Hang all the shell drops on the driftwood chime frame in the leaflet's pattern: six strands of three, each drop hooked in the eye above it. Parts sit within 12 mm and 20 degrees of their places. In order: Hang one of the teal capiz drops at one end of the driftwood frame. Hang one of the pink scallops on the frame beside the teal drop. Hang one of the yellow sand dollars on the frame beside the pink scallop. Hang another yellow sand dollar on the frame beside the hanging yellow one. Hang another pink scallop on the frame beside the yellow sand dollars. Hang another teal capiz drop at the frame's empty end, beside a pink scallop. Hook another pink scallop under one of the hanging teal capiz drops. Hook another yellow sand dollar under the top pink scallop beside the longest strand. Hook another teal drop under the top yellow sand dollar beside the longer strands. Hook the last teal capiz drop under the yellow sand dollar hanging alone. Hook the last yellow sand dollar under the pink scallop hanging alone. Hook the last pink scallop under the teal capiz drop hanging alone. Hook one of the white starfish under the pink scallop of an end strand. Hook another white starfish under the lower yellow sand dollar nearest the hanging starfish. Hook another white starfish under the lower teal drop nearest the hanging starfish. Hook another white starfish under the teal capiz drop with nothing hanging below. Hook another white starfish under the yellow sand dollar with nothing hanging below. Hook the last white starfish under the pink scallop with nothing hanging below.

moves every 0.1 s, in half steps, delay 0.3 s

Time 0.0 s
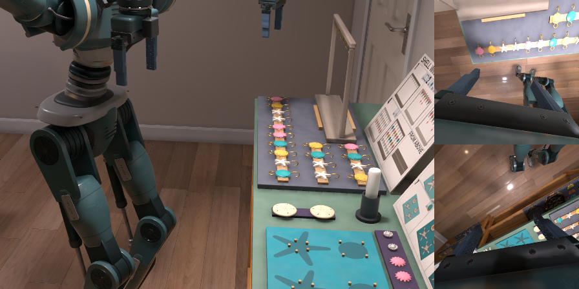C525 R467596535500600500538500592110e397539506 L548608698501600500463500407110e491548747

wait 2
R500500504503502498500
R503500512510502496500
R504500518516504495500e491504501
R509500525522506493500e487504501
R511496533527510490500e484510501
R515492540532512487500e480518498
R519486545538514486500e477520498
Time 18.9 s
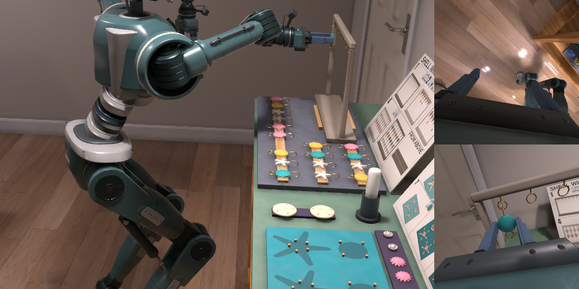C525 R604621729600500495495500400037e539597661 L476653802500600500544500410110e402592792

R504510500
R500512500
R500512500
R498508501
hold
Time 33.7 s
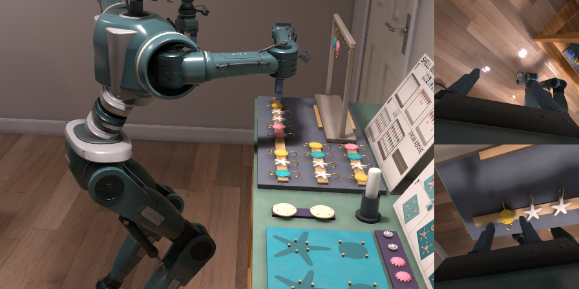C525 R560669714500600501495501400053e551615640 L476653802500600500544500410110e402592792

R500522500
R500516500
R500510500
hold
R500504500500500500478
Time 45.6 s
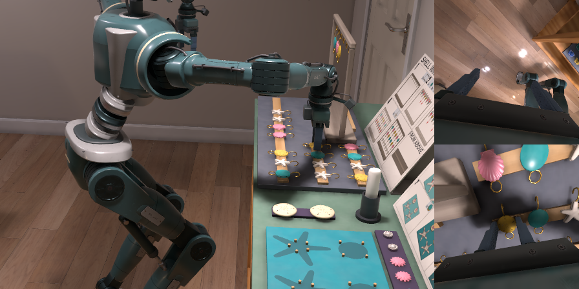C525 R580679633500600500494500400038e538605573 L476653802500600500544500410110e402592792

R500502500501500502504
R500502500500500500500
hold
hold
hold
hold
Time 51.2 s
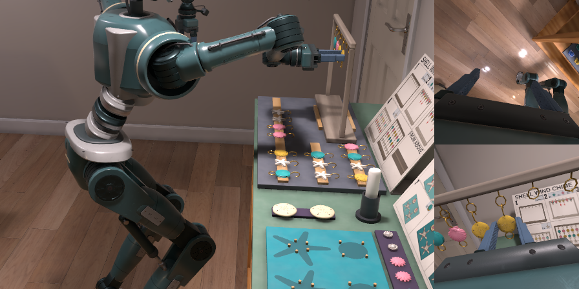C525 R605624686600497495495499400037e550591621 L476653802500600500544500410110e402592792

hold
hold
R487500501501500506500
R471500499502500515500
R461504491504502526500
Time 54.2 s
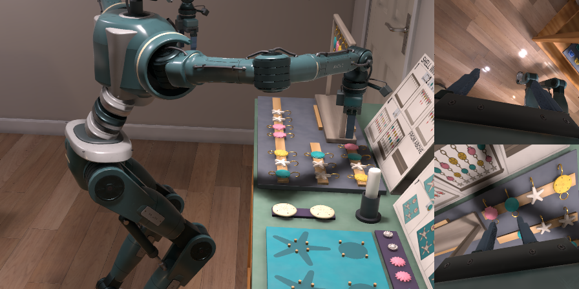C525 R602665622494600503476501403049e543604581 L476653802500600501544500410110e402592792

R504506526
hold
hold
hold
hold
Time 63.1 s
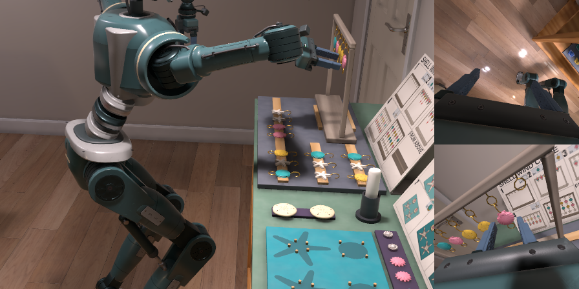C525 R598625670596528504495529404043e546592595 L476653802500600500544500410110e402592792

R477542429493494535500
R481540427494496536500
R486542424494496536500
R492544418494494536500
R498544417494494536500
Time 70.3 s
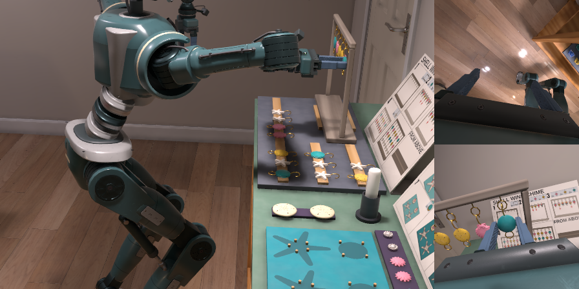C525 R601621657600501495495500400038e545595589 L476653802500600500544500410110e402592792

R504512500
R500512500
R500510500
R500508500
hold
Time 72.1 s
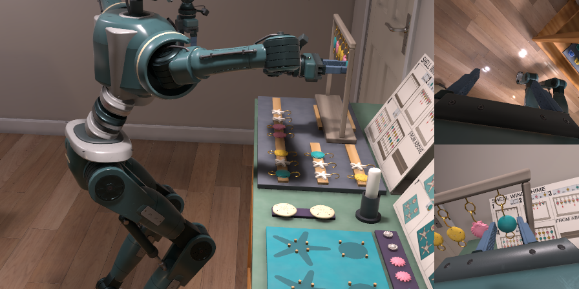C525 R604625657600500495495500400044e546596590 L476653802500600500544500410110e402592792

R484500501501500509500
R466502502500500519500
R454508502500500526500
R451518505501500532500
R457530506502500537500e494486499
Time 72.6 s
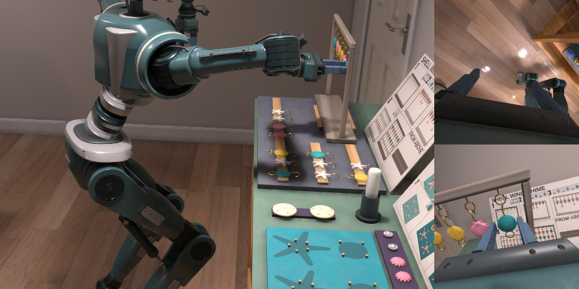C525 R602625657600503495495500400044e545596589 L476653802500600500544500410110e402592792

R465538508502500537503
R468542508502500537500
R468544508503500538500
R468544508503500538500
R468544508500500538500
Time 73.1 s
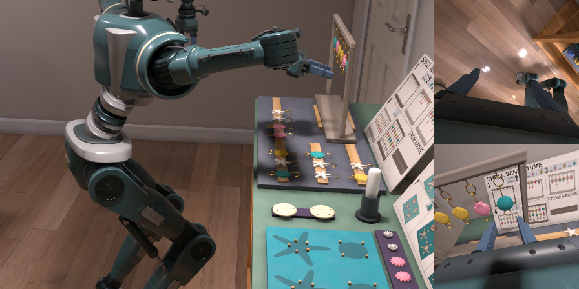C525 R591631658594533495495500400047e544593589 L476653802500600500544500410110e402592792

R466544509500500538500
R465542508502500537503
R465540508503500538500
R465540508503500538500
R463540509502498537500
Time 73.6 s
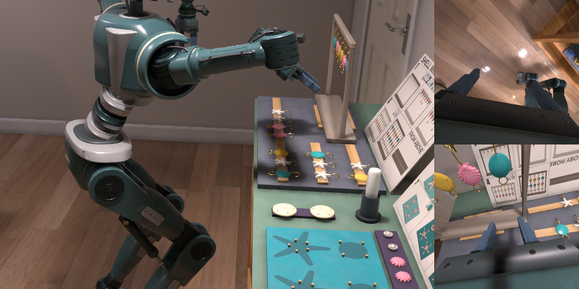C525 R580644661574567496495500400047e545594589 L476653802500600500544500410110e402592792

R463540509502498537500
R465538508502500537500
R465538508502500537503e504506507
R462538507502500537500
R463536509502500537500
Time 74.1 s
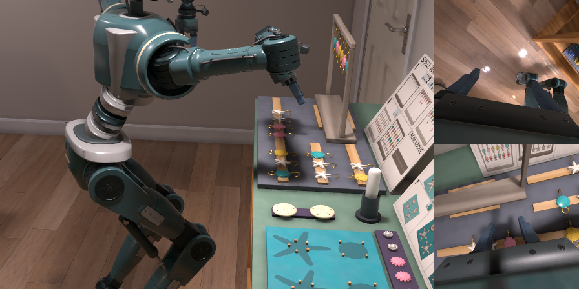C525 R570655663546589498495500400050e546598590 L476653802500600500544500410110e402592792

R463536509502500537500
R465534508502500537500
R471526506502500529500
R480518505503500520500
R489508502501500509500
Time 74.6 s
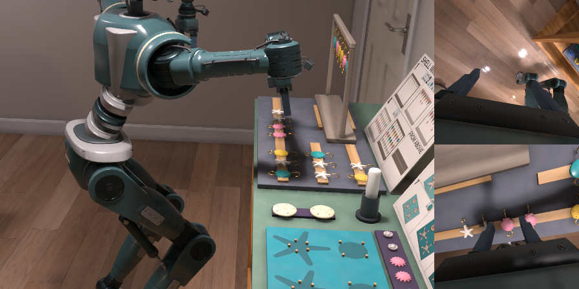C525 R560666665512599499495500400053e548602592 L476653802500600500544500410110e402592792

R497502499
hold
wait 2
R503520501
R504540502500502500500
R503540501
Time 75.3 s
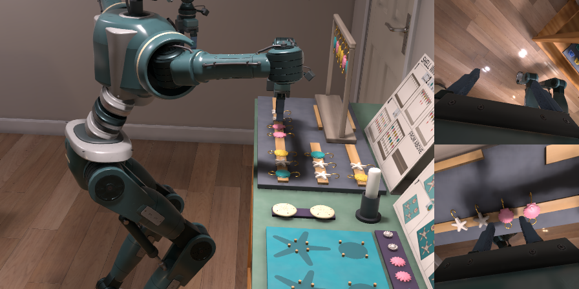C525 R556669666500600500495500400053e548604592 L476653802500600500544500410110e402592792

R501528502
R501522502
R500518500
R500510500
hold
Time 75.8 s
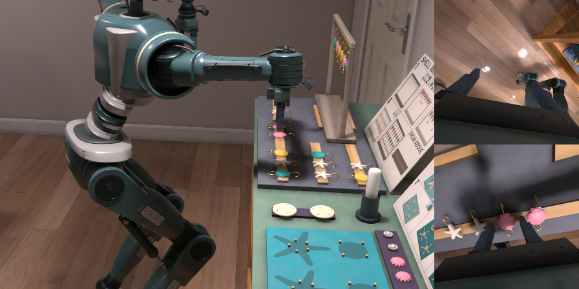C525 R557677666500600500494500400053e549607593 L476653802500600500544500410110e402592792

R500504500501500502478
hold
hold
hold
hold
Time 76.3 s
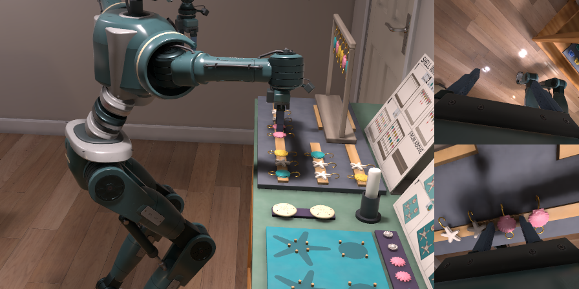C525 R557679666500600500494500400046e549608593 L476653802500600500544500410110e402592792

hold
hold
hold
R500488500500500493500e498488501
R500470500499500484500e496476498
R504454507499500475500e498470504
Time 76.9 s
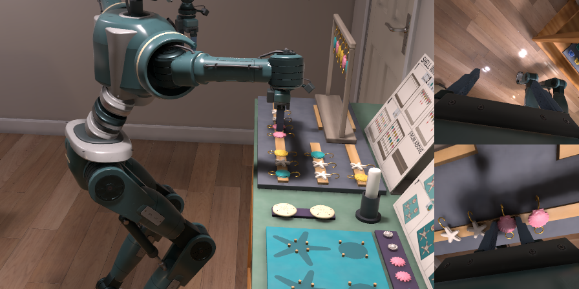C525 R557679666500600500494500400038e549608594 L476653802500600500544500410110e402592792

R511448517499500468500e501468516
R523456533498500466500e506468536
R531470547498500466500
R538476554497500464500
R540476557498500463500
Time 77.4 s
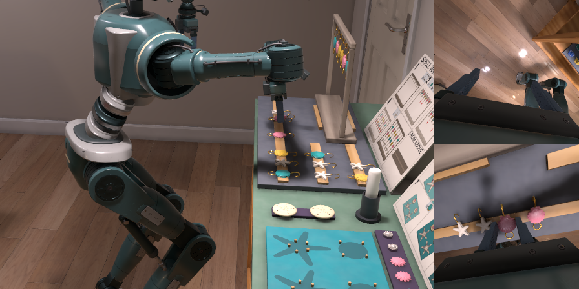C525 R559668669521598499494501400038e549600597 L476653802500600500544500410110e402592792

R539476558499500465500
R539478558499500465500
R540476557498500463500
R539476558498500463500
R538476557499500465500e491486569
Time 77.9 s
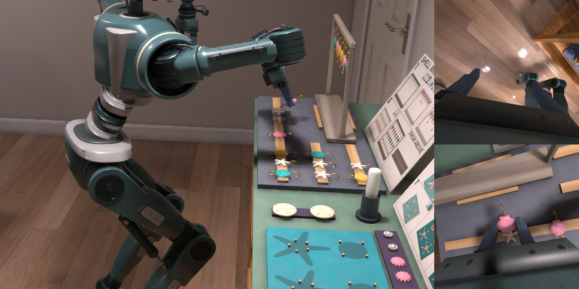C525 R570661685552585497494500400038e551596616 L476653802500600501544500410110e402592792

R539476558499500465500
R539474558499500465500
R536474558497500464500
R536474558497498464500
R536474558499498465500
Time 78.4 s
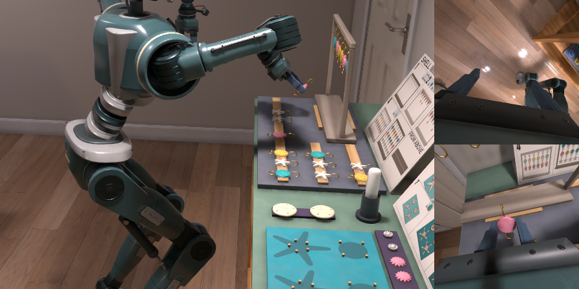C525 R581654701578563496494501400038e549594636 L476653802500600500544500410110e402592792

R536474558499500465500
R536472558498500463500
R534472559498500463500
R535476556498498466500
R537478548499498468500
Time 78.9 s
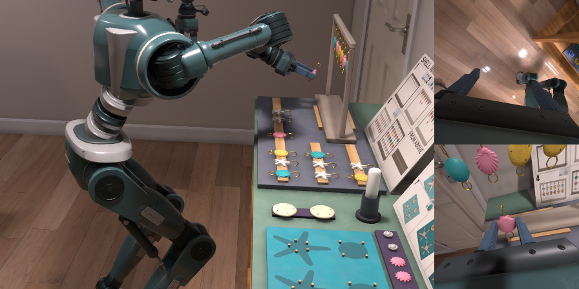C525 R590648715593536495495500400038e545596650 L476653802500600501544500410110e402592792

R538484535498500471500e485542533
R534492517499500479500e497540514
R525498503501498490500e506526499
R515500498
hold
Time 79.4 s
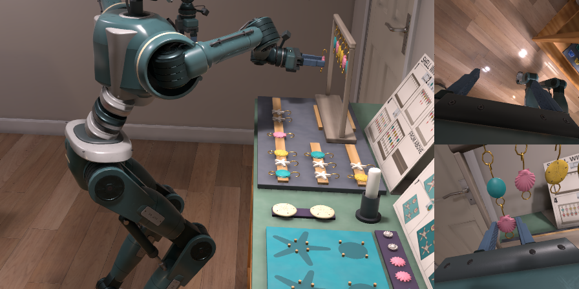C525 R600641729600503495495500400038e538606665 L476653802500600501544500410110e402592792

hold
hold
hold
R507500500
R514500500
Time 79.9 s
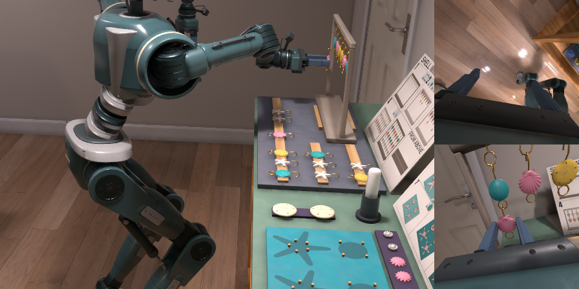C525 R603640729600500496496500400038e539608665 L476653802500600500544500410110e402592792

R518502498
R518502498
R516504499
R510508501
R503512501e503518501
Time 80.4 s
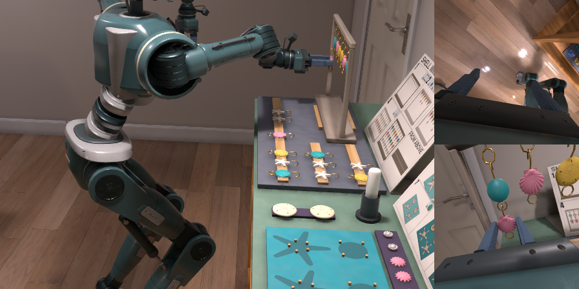C525 R606641729600501495495500400038e539608665 L476653802500600500544500410110e402592792

R500510500e505520497
R500510500e503516501
R500506500
R500504500
hold
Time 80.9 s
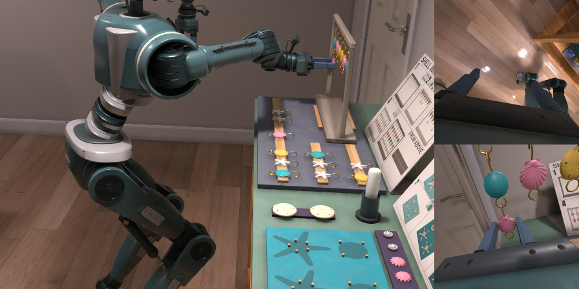C525 R608643729600501495495500400038e540612664 L476653802500600500544500410110e402592792

hold
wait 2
R500502500500500500510
R500502500500500500506
hold
hold
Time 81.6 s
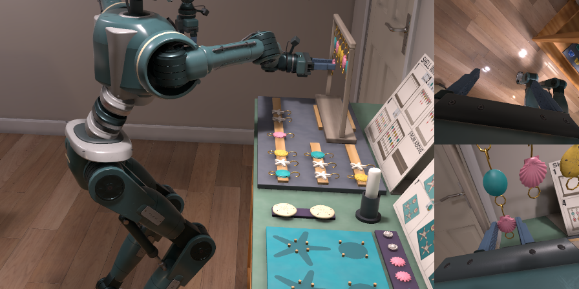C525 R608644729600500496496500400038e540613664 L476653802500600500544500410110e402592792

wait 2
R482498502500500507500
R464500499500500519500
R454504479501500528500
R450512458502500534500
R454518430502500537500
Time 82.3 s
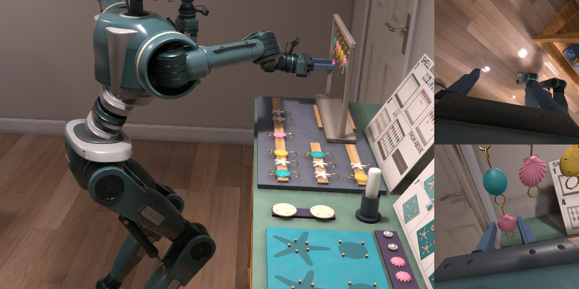C525 R606644729600503496496500400044e540612664 L476653802500600500544500410110e402592792

R459522408500500538503
R463524398502502537500
R462526397502502537500e526484397
R462526397502500537500e518484392
R462526397500500538500e511492389
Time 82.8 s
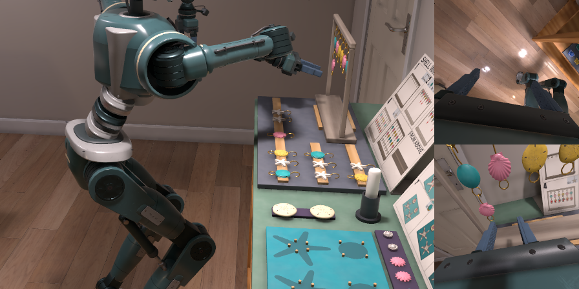C525 R593648712593537496496500400047e550603641 L476653802500600500544500410110e402592792

R463524398500502538500
R462526397500502538503
R460524398503500538500
R460524398503500538500
R460524398500502538500
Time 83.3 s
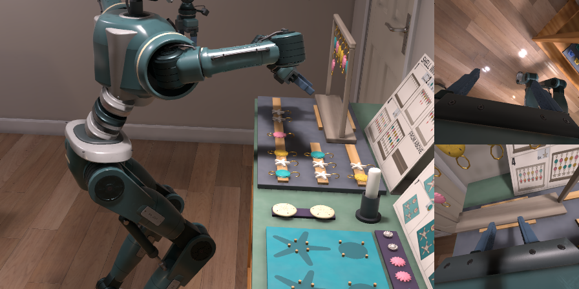C525 R582655684575567497496500400047e552602611 L476653802500600500544500410110e402592792

R460524398500502538500
R460522398502500537500
R459522396502500537500
R458522399500500538500
R458520399500500538503
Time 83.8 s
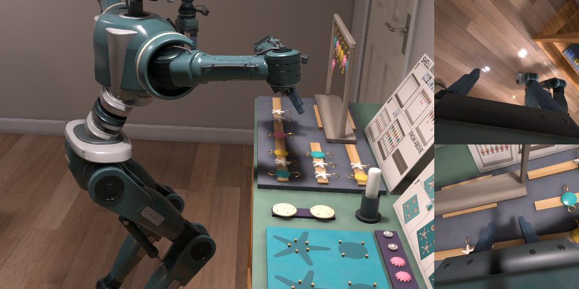C525 R570662656546589498495500400050e542606580 L476653802500600500544500410110e402592792

R459520400502500537500
R460520402501500535500
R469514423499500529500
R478510445499500522500
R489506471
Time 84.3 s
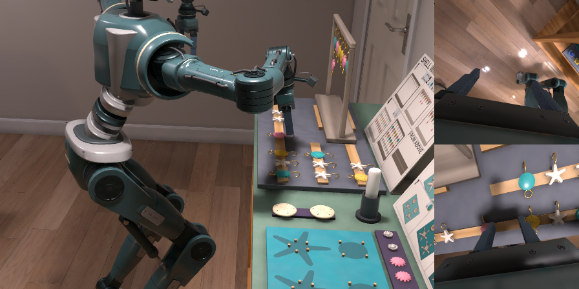C525 R558667628513599500496501400050e522613557 L476653802500600500544500410110e402592792

R496502490499502503500
hold
hold
hold
R500520500
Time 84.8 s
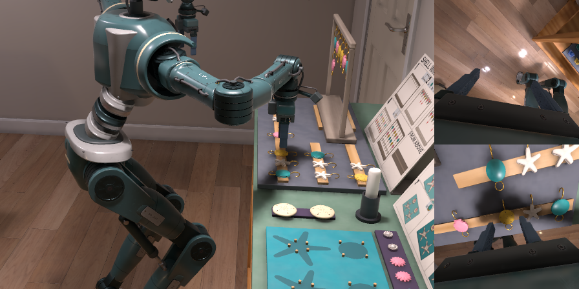C525 R553669618500600501495501400053e516615553 L476653802500600500544500410110e402592792

R498538501500502500500
R497538499
R497528499500502500500
R500522500
R501518502
